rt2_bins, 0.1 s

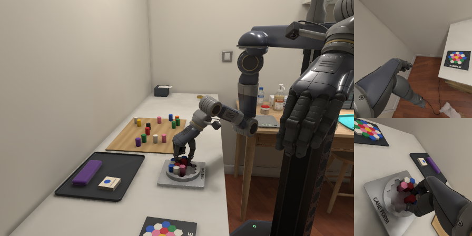R 439 -222 48, 1 0 -100, 95 -30 1, 14, tips 15 26 124, 15 68 125, 7 44 67, -10 42 58, -22 41 52. L 559 240 353, 0 0 -100, -100 0 0, 96, tips 15 12 123, 21 -106 124, 4 -106 125, -13 -107 122, -28 -104 102. Base. Camera 957 401 522, -58 -74 -34, -79 62 -1

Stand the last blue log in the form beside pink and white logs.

0 128 127 135 128 128 128 216 128 128 128 128 128 128 128 129 126 128 127 128 129 127 131 128 128 128 128 128 128 0 128 128 128 128 128 128 128 128 128 128 128 128 128 128 128 128 128 128
